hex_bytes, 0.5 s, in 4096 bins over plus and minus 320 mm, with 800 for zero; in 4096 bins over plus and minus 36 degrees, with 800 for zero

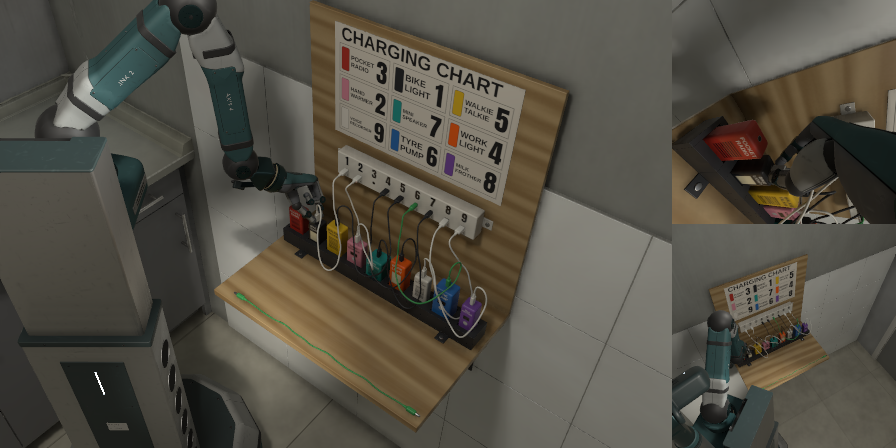R -49 1028 1162, 41 86 -29, 69 -9 71, 2, tips 15 34 124, 16 57 126, 7 44 63. Base. Camera 1989, 0 67 74, 100 0 0

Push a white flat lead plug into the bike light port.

800800800800800800EA97FA7E38017FB82C8007FD7FA82B800800800
